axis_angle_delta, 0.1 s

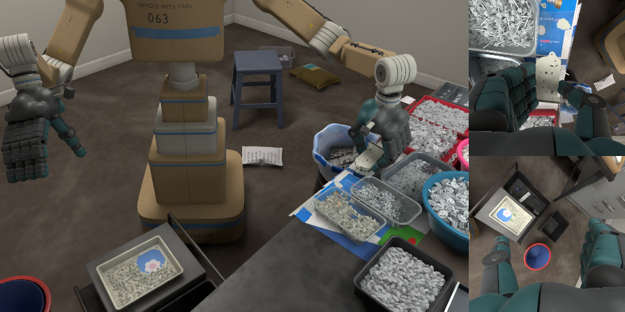R 643 -251 873, 43 22 -88, 89 -26 37, 156, tips 0 -96 181, 43 93 184, 14 93 184, -14 93 184, -43 93 184. L 531 601 793, -6 6 -100, -68 -73 0, 37, tips 0 32 179, 43 -31 183, 14 -31 183, -14 -31 183, -43 -31 183. Camera 1357 188 1457, -78 1 -63, 1 100 0

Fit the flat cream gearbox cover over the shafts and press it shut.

right position: 0.0 0.0 0.0; thumb: 0.0 0.0 0.0; index: 0.0 0.0 0.0; middle: 0.0 0.0 0.0; ring: 0.0 0.0 0.0; little: 0.0 0.0 0.0
left position: -0.1 0.0 0.6; gripper: 2.2; thumb: 0.0 -0.6 -0.2; index: 0.0 0.3 -0.1; middle: 0.0 0.3 -0.1; ring: 0.0 0.3 -0.1; little: 0.0 0.2 0.0
